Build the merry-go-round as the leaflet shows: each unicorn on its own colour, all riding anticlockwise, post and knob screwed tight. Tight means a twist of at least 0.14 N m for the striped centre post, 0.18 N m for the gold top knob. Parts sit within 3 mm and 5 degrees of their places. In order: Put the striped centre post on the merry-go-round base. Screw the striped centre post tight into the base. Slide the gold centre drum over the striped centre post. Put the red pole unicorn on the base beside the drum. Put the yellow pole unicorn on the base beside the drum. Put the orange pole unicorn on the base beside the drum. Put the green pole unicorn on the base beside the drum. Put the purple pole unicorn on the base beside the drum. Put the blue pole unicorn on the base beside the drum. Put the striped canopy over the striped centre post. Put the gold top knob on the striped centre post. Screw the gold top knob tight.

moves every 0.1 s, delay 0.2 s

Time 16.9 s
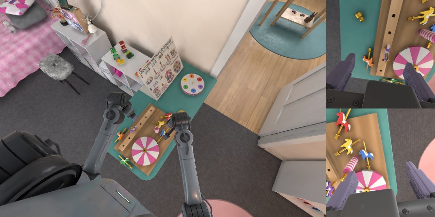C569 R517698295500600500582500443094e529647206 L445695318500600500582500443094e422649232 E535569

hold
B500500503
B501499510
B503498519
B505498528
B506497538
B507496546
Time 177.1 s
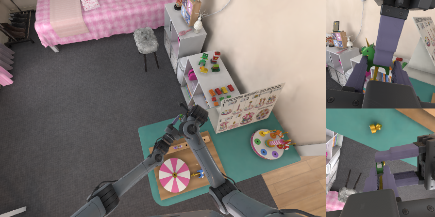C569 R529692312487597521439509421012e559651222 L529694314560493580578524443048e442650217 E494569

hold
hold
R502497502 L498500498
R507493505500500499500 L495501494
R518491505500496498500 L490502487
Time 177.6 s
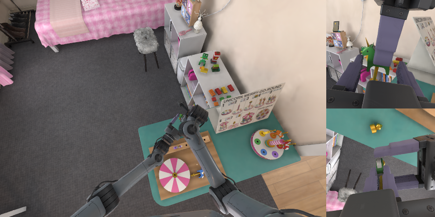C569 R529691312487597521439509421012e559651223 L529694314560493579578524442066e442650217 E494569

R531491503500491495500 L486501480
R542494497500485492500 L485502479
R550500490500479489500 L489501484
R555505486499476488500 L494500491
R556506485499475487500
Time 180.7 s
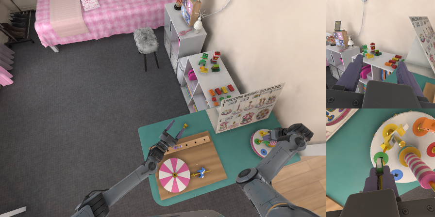C569 R658712286499600500598501482012e586646233 L522695304560493579578524442066e433651209 E494569

R501503500
R500504500
R499504500
R499504500
R500505500
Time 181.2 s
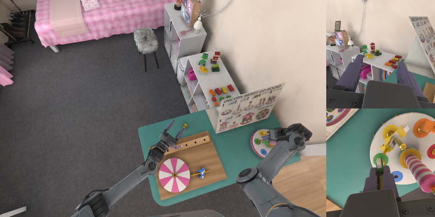C569 R659713286499600500599501483012e586646233 L522695304560493579578524442066e433651209 E494569

R500505500
R500504500
R500504500
R500504500
R500504500
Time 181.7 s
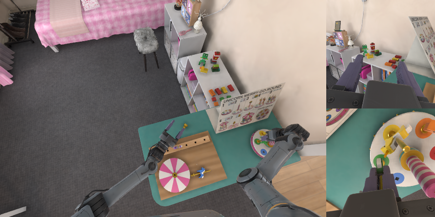C569 R658716286499600500599501483012e587646233 L522695304560493579578524442066e433651209 E494569

R500504500
R500504500
R500506500
R500500500
hold
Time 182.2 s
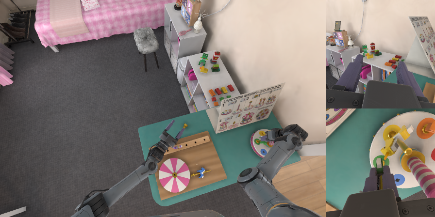C569 R659717286499600500599501483012e587646233 L522695304560493579578524442066e433651209 E494569

hold
hold
hold
hold
R500500500500500500518 L500494500
L500487501
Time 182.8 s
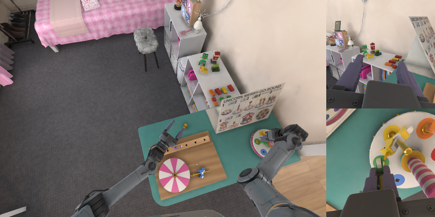C569 R659717286499600500599501483012e587646233 L522695304560493579578524442066e433651209 E494569

L498478504
L495472509
L492473517
R500498500 L490479523
R500491500 L491487521
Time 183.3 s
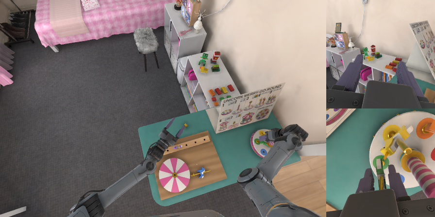C569 R659717286499600500599501483030e587646233 L520683308560494579578524442066e427650210 E494569

R500480500 L494493514
R501465500501500498500 L497497506
R501452501503500496500
R502448502507500491500
R503450503510500486500
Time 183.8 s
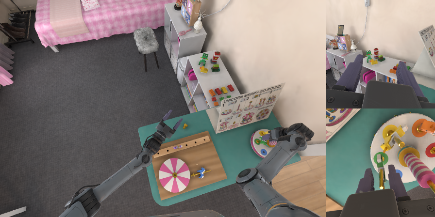C569 R659702286503600503598498483030e584647232 L517679315560494579578524442066e424649213 E494569

R503462501508500488500
R502476501506500491500 L500500500
R502488502
hold
hold
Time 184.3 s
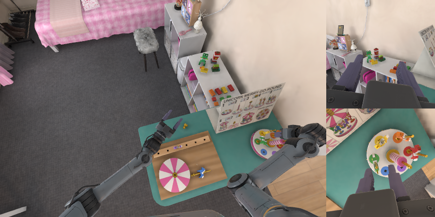C569 R660685287521597516597482481030e576649227 L517679315560493579578524442066e424649213 E494569

hold
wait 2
B500500498
B500500491
B500500482
B500500473
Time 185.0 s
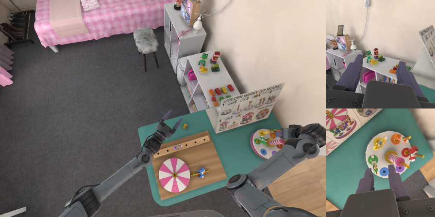C569 R660685287521597516597482481030e576649227 L517680315560494579578524442066e424649212 E494569

B500500464
B500500455
B500500447
B500500441
B500500435
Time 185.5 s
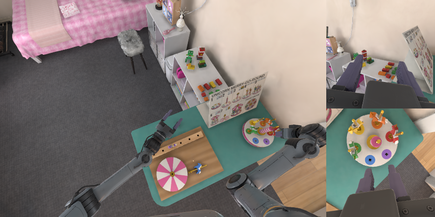C569 R660684287521597516597482481030e577649227 L517679315560493579578524443066e424649213 E494569

B500500430
B500500426
B500500423
B500500421
B500500420
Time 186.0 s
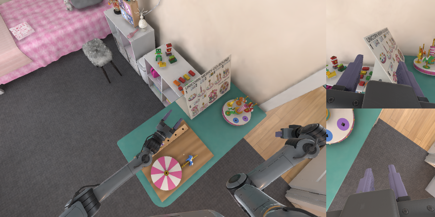C569 R660684287521597516597482481030e576649227 L517679315560493580578524443066e425649213 E494569

B500500420
B500500422
R500500500 B500500425
B500500429
B500500433
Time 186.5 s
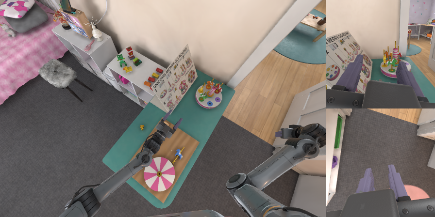C569 R660684287521597516597482481030e576649229 L517679315560493580578524443066e424649211 E494569

B500500439
B500500446
B500500453
B500500462
B500500470
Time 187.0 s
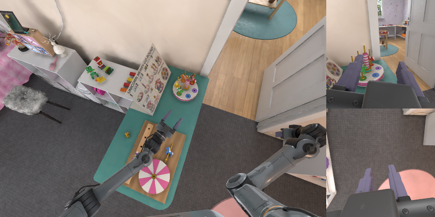C569 R660684287521597516597482481030e576649227 L517680315560493580578524443066e424649213 E494569

B500500479
B500500489
hold
hold
L495500501500500505484
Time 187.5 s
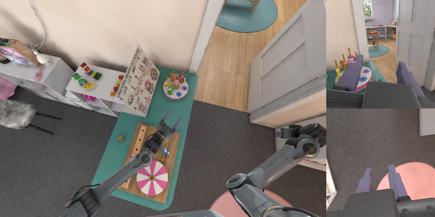C569 R660684287521597516597482481030e576649227 L517680315560493579578524442066e424649213 E494569

L489501502501500512500
L479502503501500522500
L472502503502502530500
L467502504502504534500
L466502505502506535500
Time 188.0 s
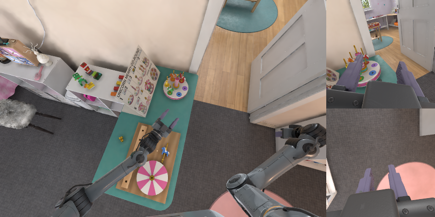C569 R660684287521597516597482481030e577649227 L509680316560511579567547442053e412646215 E494569

L466502504502508535500
L465502504501511535500
L465502503500513534500
L465502503500515533500
L467503497499517533500
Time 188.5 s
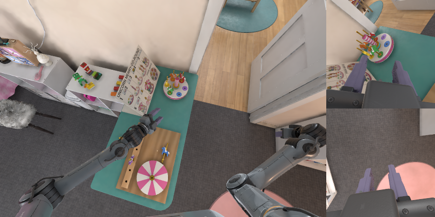C569 R660685287521597516597482481030e577649227 L488681317552551568506578437050e392632224 E494569

L468505489498519532500
L471510474497521530500
L474515460496523529500
L476517451495525527500e487481506
L477518447494527526500e490484506
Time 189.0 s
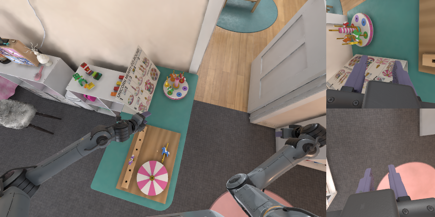C569 R660685287521597516597482481030e577649227 L473685307538578550445562444050e380619232 E494569

L477518445493528524500e494489506
L478518444492529522500e498493507
L478518443490530521500
L478517444489530519500
L478516446488530517500
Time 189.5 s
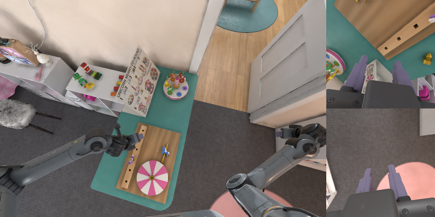C569 R660684287521597516597482481030e577649227 L460694277518595524404523481050e377612235 E494569

L480515449487528515500
L485511461489521510500
L491508474492513506500e506500509
L496505486495507503500e504498509
hold
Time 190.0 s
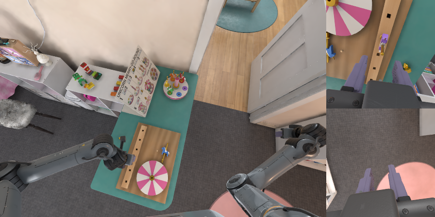C569 R660684287521597516597482481030e577649227 L450701254501600502403500523050e379613238 E494569

hold
hold
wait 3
L501500500
hold
hold
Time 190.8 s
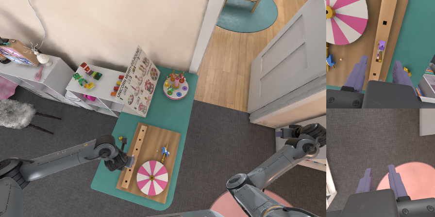C569 R660684287521597516597482481030e577649227 L450701253500600500403500525050e380613240 E494569

hold
L500505502500500500484
L501512504
L501520504
L501527504
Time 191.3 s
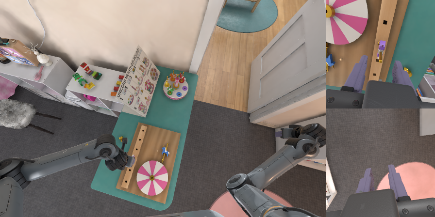C569 R660684287521597516597482481030e577649227 L450705255500600500403500525040e380614240 E494569

L500530503501500500500
L500528501
L500521500
L500514500
hold
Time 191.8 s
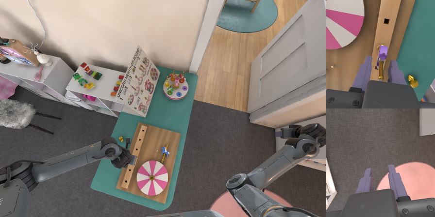C569 R660684287521597516597482481030e577649227 L450719256500600500403500525034e383619237 E494569

L499502500
L499500500
L500500500500500500466
hold
L500500500
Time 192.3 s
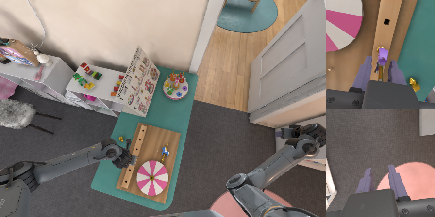C569 R660684287521597516597482481030e577649227 L450720256500600500403500525034e383619237 E494569

hold
hold
hold
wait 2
L500496500
L500491500
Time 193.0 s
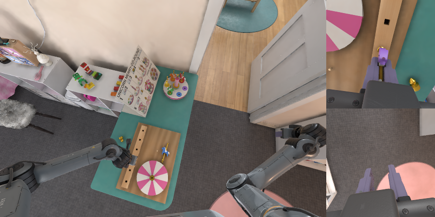C569 R660684287521597516597482481030e577649227 L450720255500600501403500525012e383619237 E494569

L500483500
L500476499499501500500
L499477499
L499483499
L500491499
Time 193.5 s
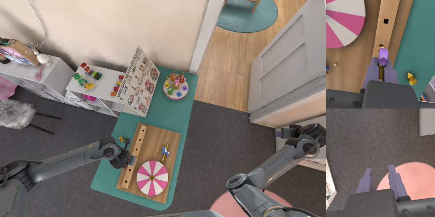C569 R660684287521597516597482481030e577649227 L450710255500600500403500526012e381616238 E494569

hold
hold
hold
B500500499
B500500496
B500500490
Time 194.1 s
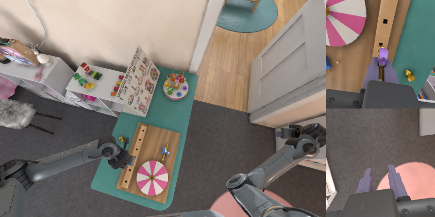C569 R660684287521597516597482481030e577649227 L450708255500600500403500526012e381616238 E494569

B500500483
B500500477
B500500471
B500500464
B500500457
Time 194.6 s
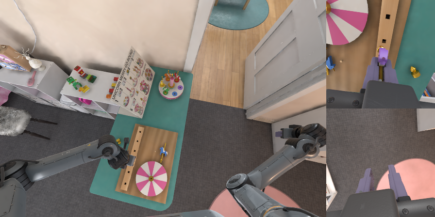C569 R660684287521597516597482481030e577649227 L450708255500600500403500526012e381616238 E494569

B500500452
B500500447
B500500441
B500500436
B500500432
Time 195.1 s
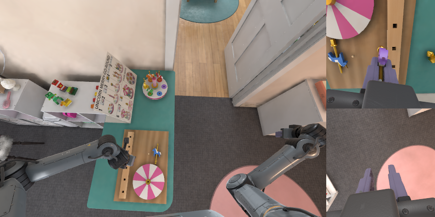C569 R660684287521597516597482481030e577649227 L450708255500600500403500526012e381616238 E494569

B500500429
B500500426
B500500423
B500500420
L500500500 B500500418
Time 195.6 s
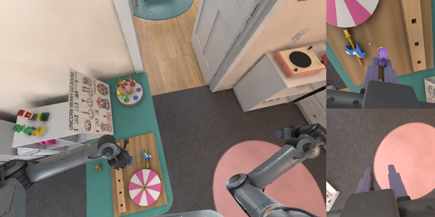C569 R660684287521597516597482481030e576649229 L450708255500600500403500526012e380616235 E494569

B500500417
B500500417
B500500417
B500500417
B500500418
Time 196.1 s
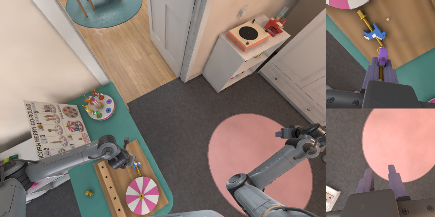C569 R660684287521597516597482481030e576649229 L450708255500600500403500526012e380616234 E494569

B500500420
B500500423
B500500425
B500500428
B500500432
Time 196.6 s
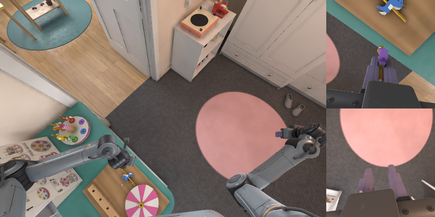C569 R660684287521597516597482481030e576649229 L450708255500600500403500526012e380616235 E494569

B500500437
B500500441
B500500446
B500500452
B500500458
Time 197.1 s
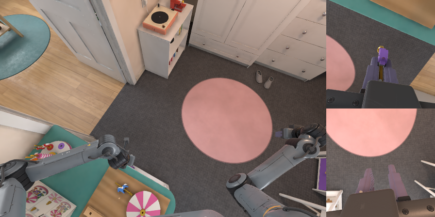C569 R660684287521597516597482481030e576649228 L450708255500600500403500526012e380616236 E494569

B500500463
B500500469
B500500476
B500500483
B500500490
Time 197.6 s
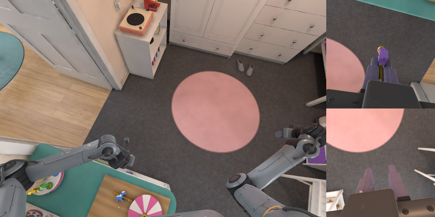C569 R660684287521597516597482481030e576649227 L450708255500600500403500526012e381616238 E494569

hold
hold
L499500500500499500500
L494500502500494500500
L488500504501486499500
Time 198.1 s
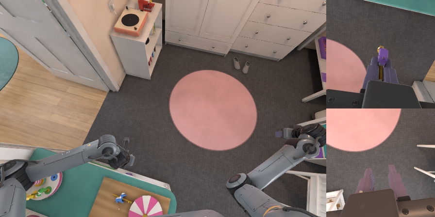C569 R660684287521597516597482481030e577649227 L450708255500600500403500524012e381616238 E494569

L478501507501475499500
L469502509501465498500
L464502512501459498500
L462501513501457497500
L462501513501456497500
